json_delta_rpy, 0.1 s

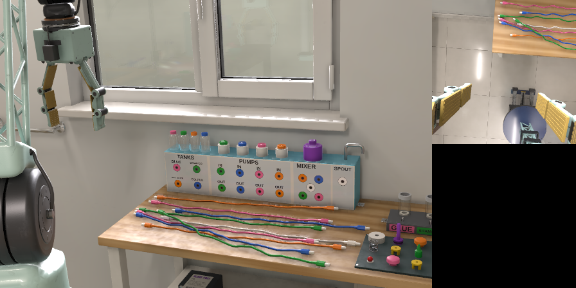R 613 282 398, 2 0 -100, -6 -100 0, 135. Camera -576 -621 761, 88 38 -29, 38 -92 -6

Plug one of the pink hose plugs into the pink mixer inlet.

{"arm": {"position": {"x": 19.7, "y": -13.8, "z": -3.8}, "rotation": {"roll": -0.4, "pitch": -1.0, "yaw": -2.7}, "grip": 0.54}}
